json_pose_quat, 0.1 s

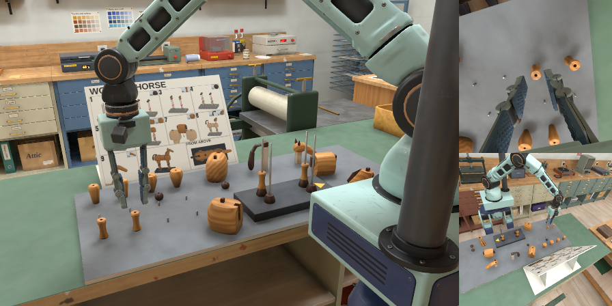R 416 396 96, 0 0 -100, -1 100 0, 33. Base. Camera -340 495 479, 85 -37 -37, -41 -91 -2
{"arm": {"position": [0.416, 0.396, 0.096], "rotation": [0.000, -0.003, 1.000, -0.002], "gripper": 0.033}, "base": [0.000, 0.000, 0.000]}

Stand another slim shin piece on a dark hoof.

{"arm": {"position": [0.417, 0.395, 0.095], "rotation": [0.000, -0.002, 1.000, -0.001]}}
